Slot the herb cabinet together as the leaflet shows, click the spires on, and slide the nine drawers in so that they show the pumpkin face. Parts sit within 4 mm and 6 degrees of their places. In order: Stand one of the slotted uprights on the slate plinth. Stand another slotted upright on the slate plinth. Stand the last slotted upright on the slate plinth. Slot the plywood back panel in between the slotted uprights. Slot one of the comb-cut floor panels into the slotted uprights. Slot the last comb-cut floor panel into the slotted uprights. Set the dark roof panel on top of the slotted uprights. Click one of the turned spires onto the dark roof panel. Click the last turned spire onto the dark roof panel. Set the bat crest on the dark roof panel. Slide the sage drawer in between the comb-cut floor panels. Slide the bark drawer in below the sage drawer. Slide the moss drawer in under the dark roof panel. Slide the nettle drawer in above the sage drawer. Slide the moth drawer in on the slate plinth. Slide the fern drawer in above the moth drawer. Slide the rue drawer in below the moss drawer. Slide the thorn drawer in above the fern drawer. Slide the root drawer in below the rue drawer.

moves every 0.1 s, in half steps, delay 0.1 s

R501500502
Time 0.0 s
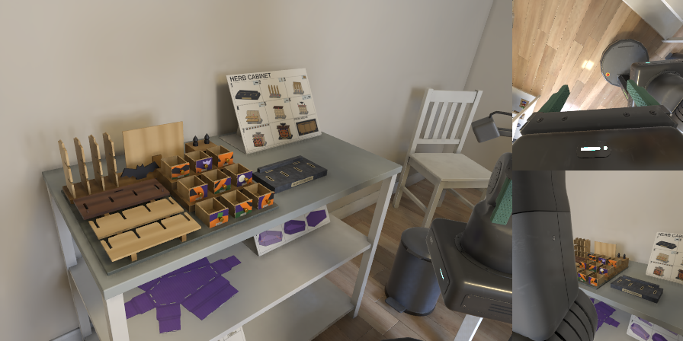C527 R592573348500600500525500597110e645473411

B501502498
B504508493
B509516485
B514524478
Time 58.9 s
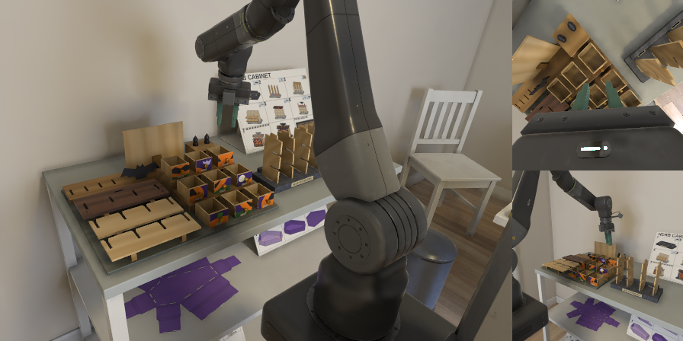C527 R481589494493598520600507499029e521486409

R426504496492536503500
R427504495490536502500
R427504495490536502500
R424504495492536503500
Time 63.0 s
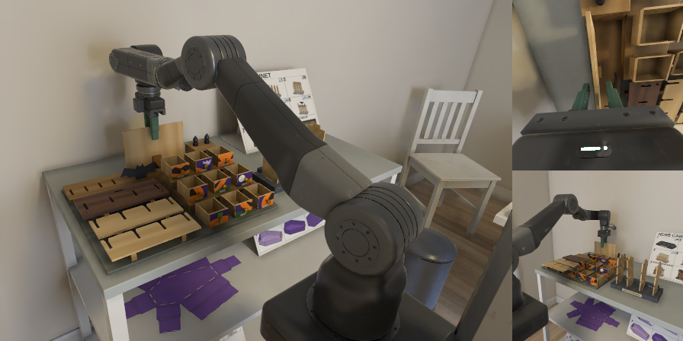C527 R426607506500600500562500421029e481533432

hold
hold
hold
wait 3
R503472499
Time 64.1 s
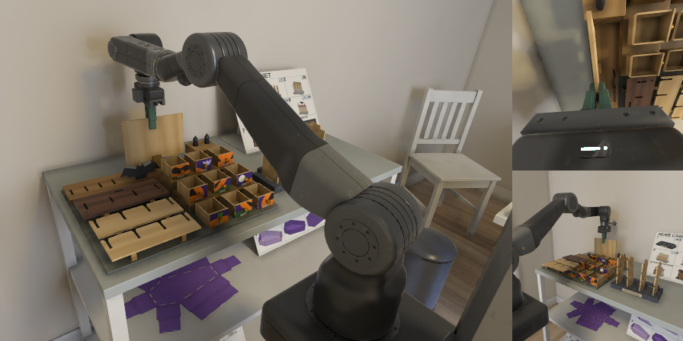C527 R426597506500600500562500422004e481531431

R511456487
R523466476
R537470467
R558470455
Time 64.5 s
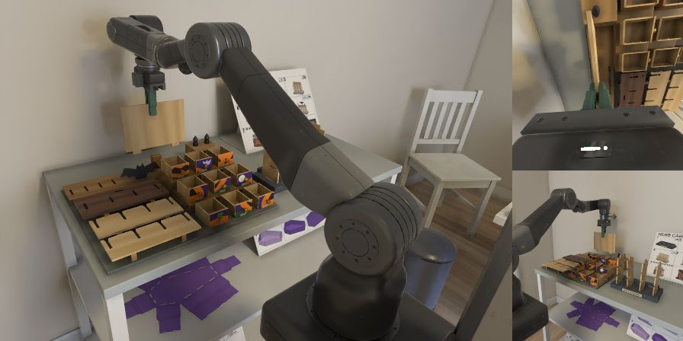C527 R428587503500600500562500421004e484525429

R577468449
R594472469
R605482497
R607494522
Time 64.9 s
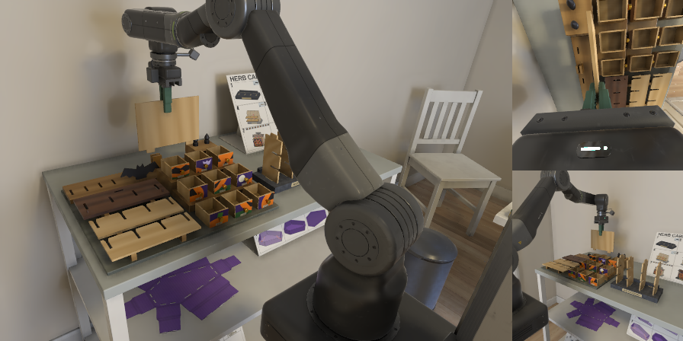C527 R443581495500600500562500421004e496506420

R606496533
R605498537
R605498537
R605498537
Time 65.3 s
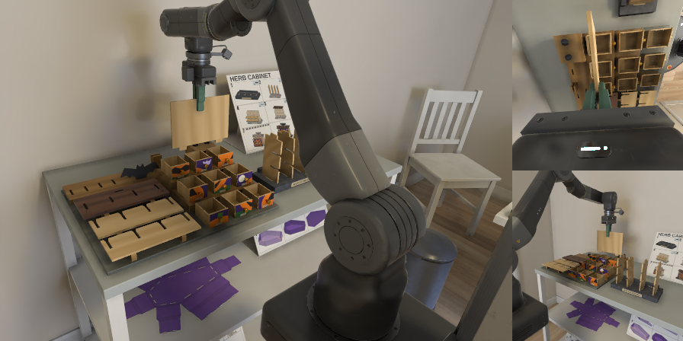C527 R465581501500600500562500421004e508499422

R602498538
R602498538
R603500536
R603506536
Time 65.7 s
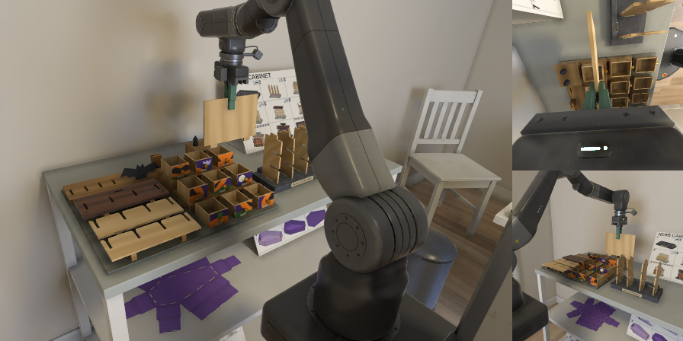C527 R487581509500600500562500422004e517497425

R604514534
R600526532
R596536528
R587540523
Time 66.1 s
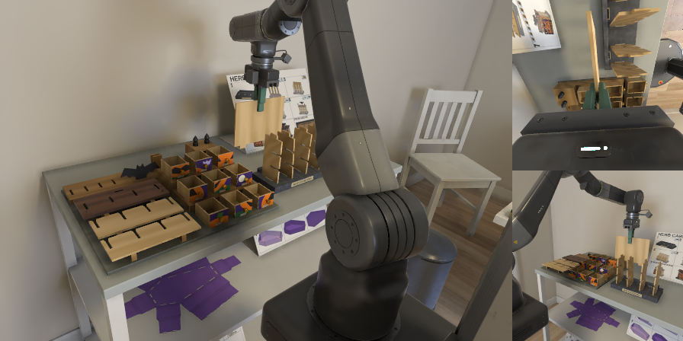C527 R509584517500600500562500422004e526498430

R575540520
R557534511
R538528504
R524524492
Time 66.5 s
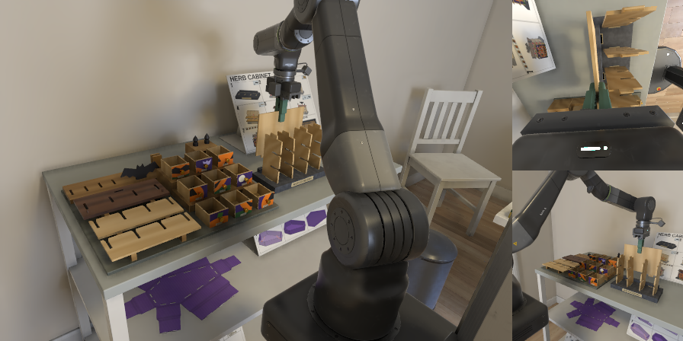C527 R525593522500600500562500422004e532501436

R516526486
R509516487
hold
hold
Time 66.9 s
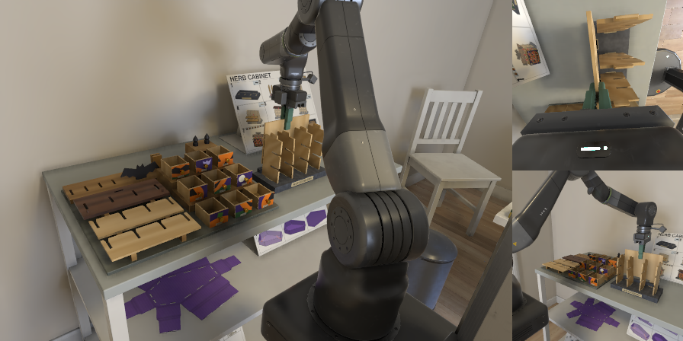C527 R530598520500600500562500422004e534501436

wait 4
R497498496
hold
hold
hold
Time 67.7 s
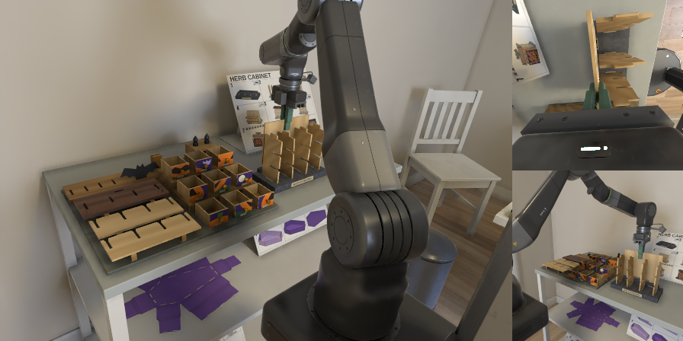C527 R529598520500600500562500421004e534501436

R503502495
R504506493501500503500
R504508493
R503508495
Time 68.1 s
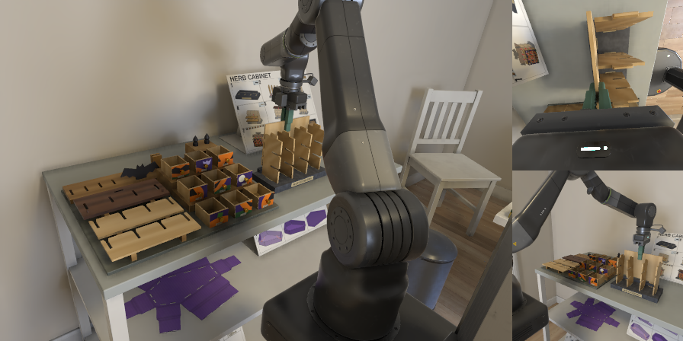C527 R530599520499600500562501421004e534500436

R500516496
R499524497
R499528497
R499524497
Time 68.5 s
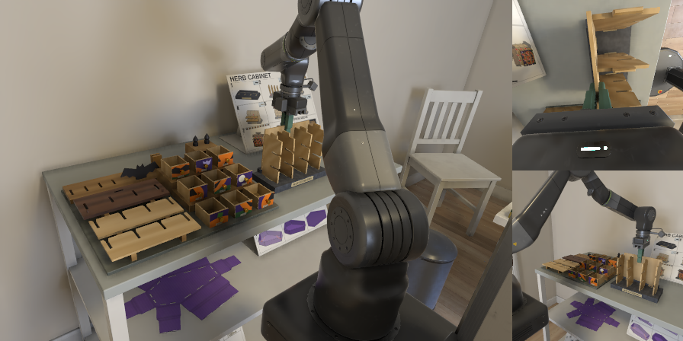C527 R530604520499600500562501421004e534501437

R499514497
hold
hold
hold
R500498496500500500510
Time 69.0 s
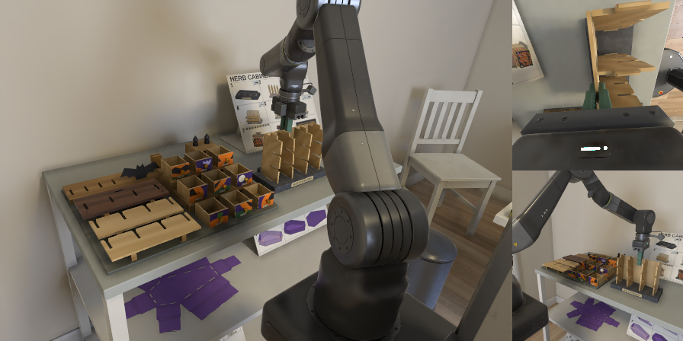C527 R530607520499600500562501422004e533503438

R500498496500500500505
hold
hold
hold
hold
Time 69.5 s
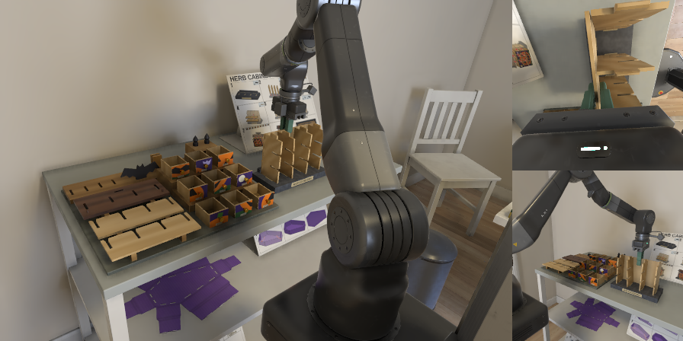C527 R530607519499600500562501422008e534502438

hold
R499498497502500501513
hold
R501496498500500500500
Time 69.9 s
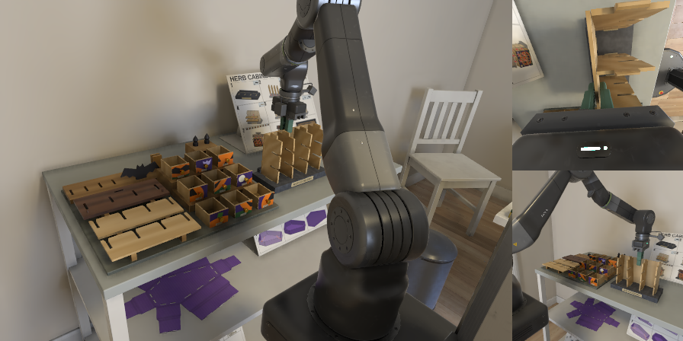C527 R530607519499600501562501422009e534502438

hold
R499484497
R499458497
R499434497
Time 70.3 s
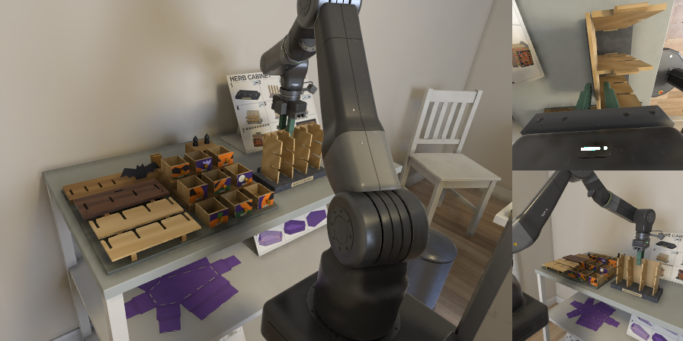C527 R530604519499600500562501422021e534502438

R502426496500498500500
R501436494503490499500
R502456492505480498500
R504472488507470499500
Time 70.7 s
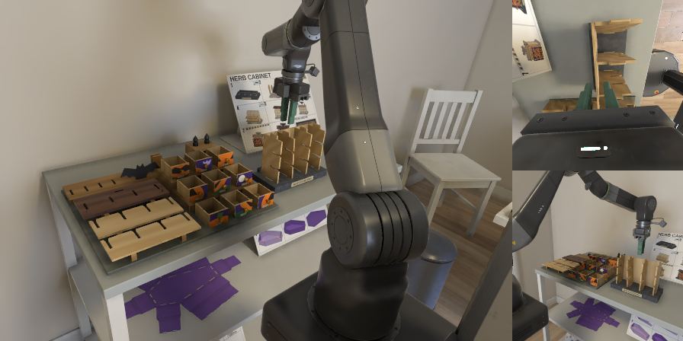C527 R530591519499600502566502425021e535498433

R504484487507464499500
R504490487510464498500
R503494486510464498500
R503494486510464498520
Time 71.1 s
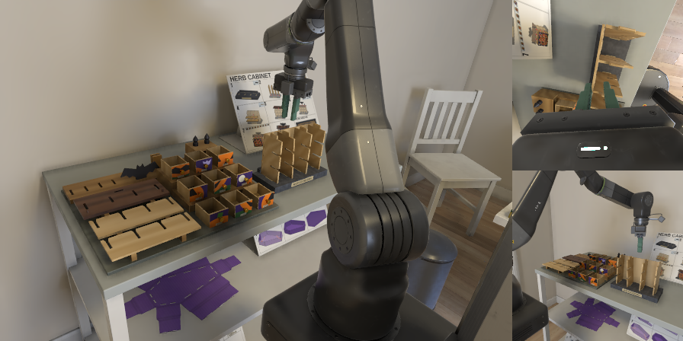C527 R531588517499600508583505444021e536493428

R503496486509462500500
R503496486509462500500
R505496485510464498500
R503496486510464498500
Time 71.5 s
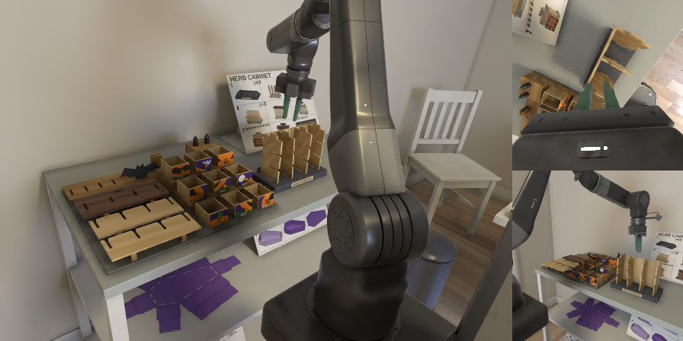C527 R532587514497599514595507469031e537490423

R503498486510464498500
R503498486509464500500
R504496484509464500500
R504496484510462498500
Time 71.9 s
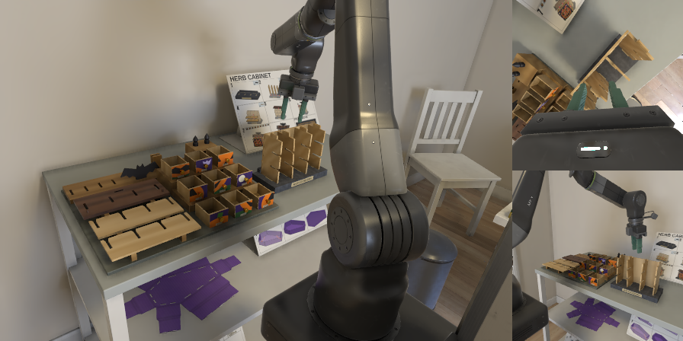C527 R532587512493598519600508496041e539487418

R503496486510462498500
R503496486510464498500
R503498486509464500500
R501498485509464500500
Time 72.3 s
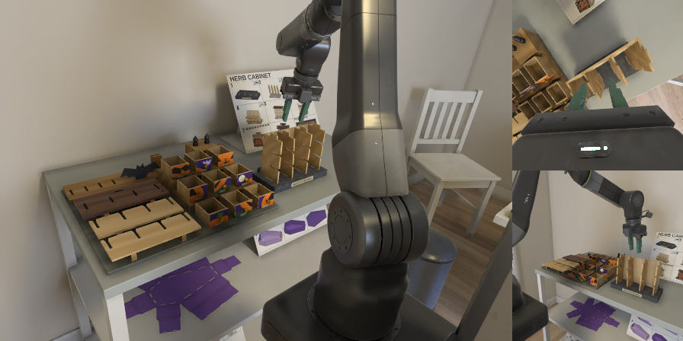C527 R533587509488596524597506524041e541485415

R502500483508464497500
R501502485510464498500
R503506486509464500500
R502514487507468499500
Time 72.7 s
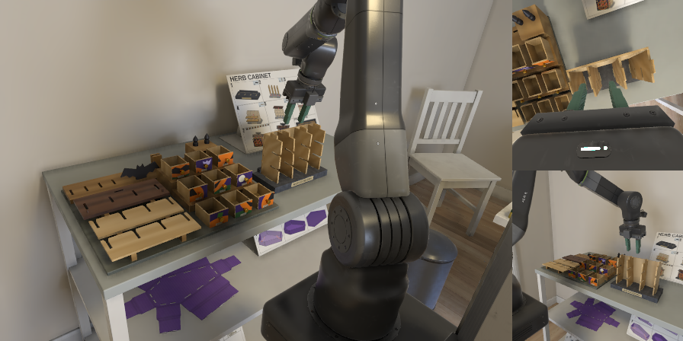C527 R533587506482595526587503550041e542483412

R500524491505478498500
R496540498503488499500
R493552505
R490556511
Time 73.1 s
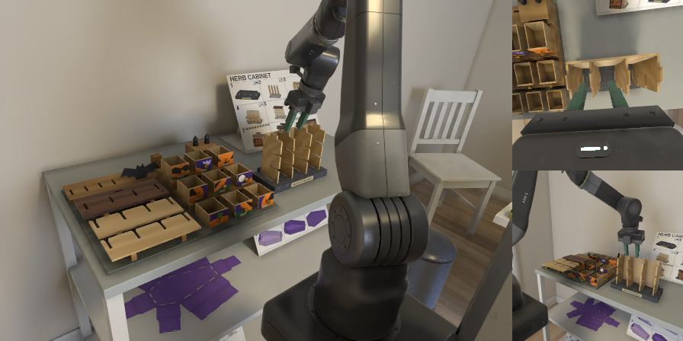C527 R533594506479594526579501562041e543484414

R487552512
R491538509
R496516503
hold
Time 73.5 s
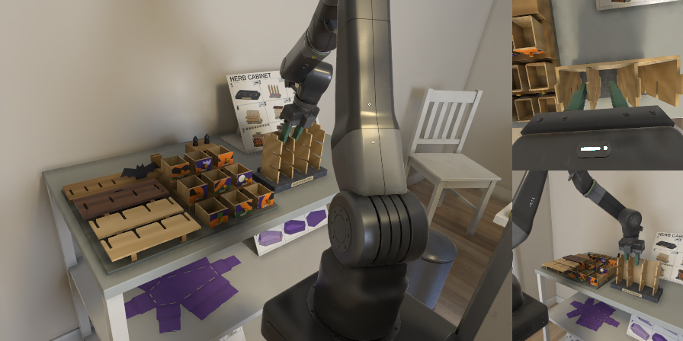C527 R531604508479594526579501562041e541489421

hold
R499498497500500500467
hold
hold
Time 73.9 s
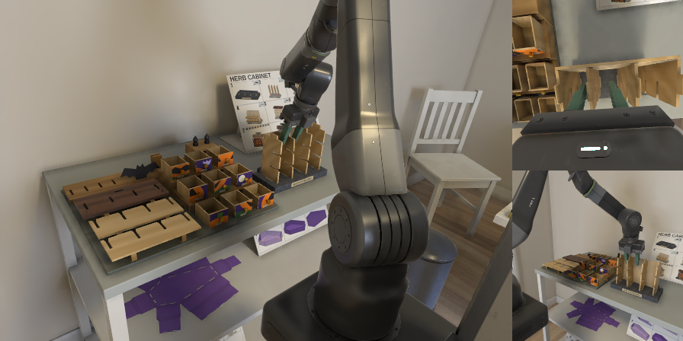C527 R531604508479594526579501562041e541489421

hold
hold
hold
hold
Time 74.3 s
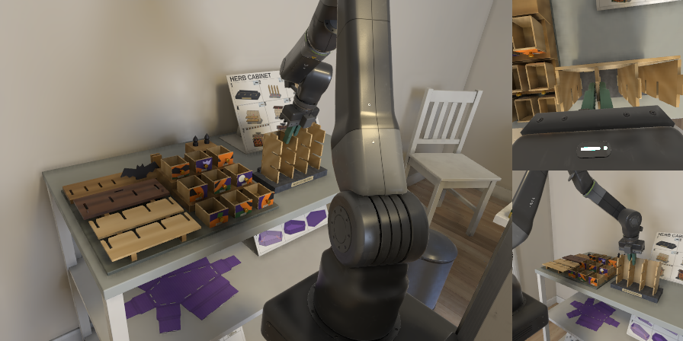C527 R531604508479594526579501562007e541489422

hold
hold
hold
hold
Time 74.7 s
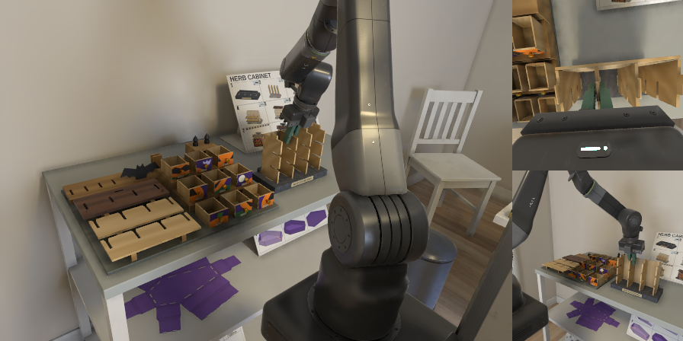C527 R531604508479594526579501562007e541489422

R502498496502500501517
hold
R499498497
hold
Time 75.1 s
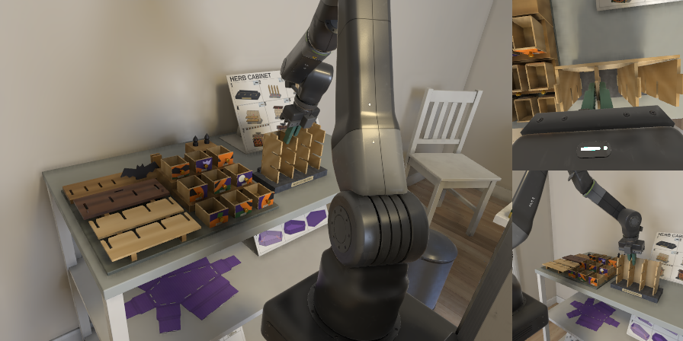C527 R531604508478594527579501562007e541489421

hold
hold
R504484493
R509460487
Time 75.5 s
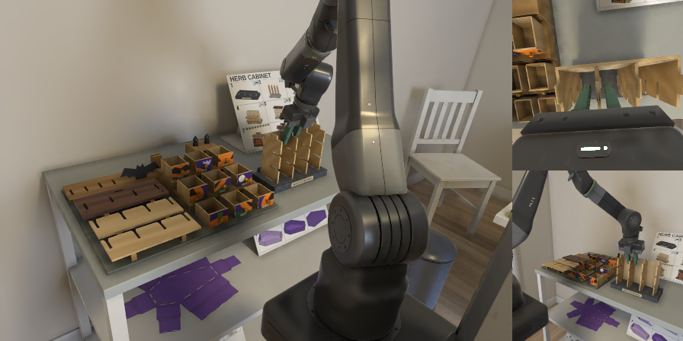C527 R531604508478594527579501562024e541489421

R513438482
R513428482
R508432484
R502448487
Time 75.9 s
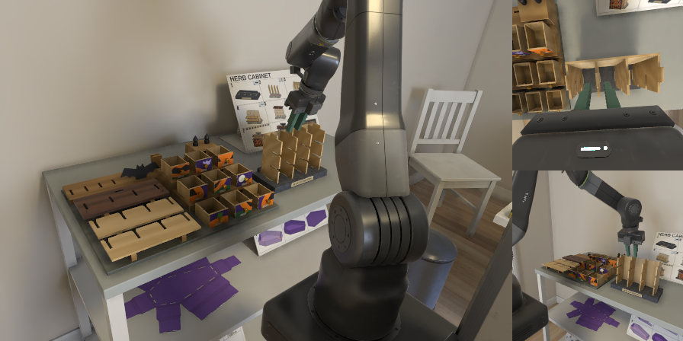C527 R533591505478594527579501562024e543484414

R493466487501504503500
R482480482503512508500
R471490472504518513500
R460500464507524517500
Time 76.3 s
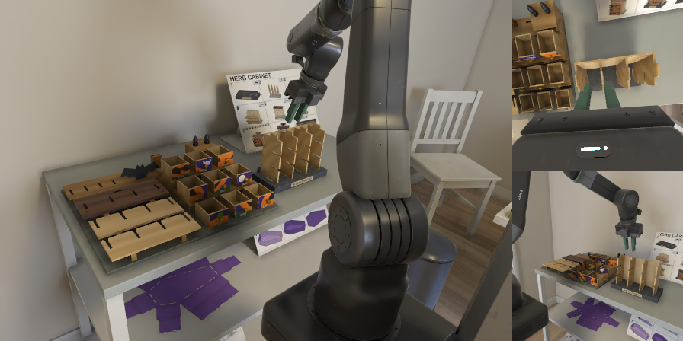C527 R531585502476593529582503557024e544481407

R452504458508528520500
R449506454506530523500
R449508454505530525500
R450510453504530524500
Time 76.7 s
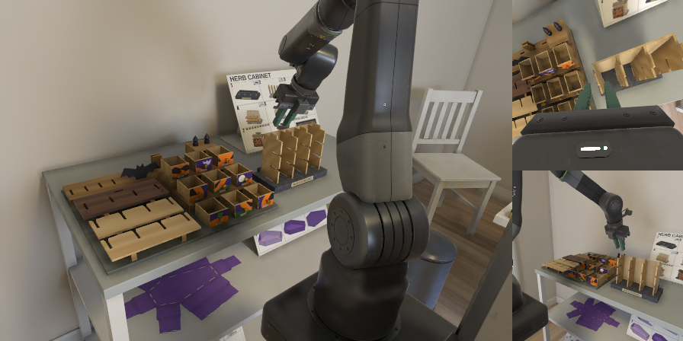C527 R521586494470587539591514539024e543478398

R452512449504528524500
R454514448504528524500
R455516446501528525500
R454518444498528526500
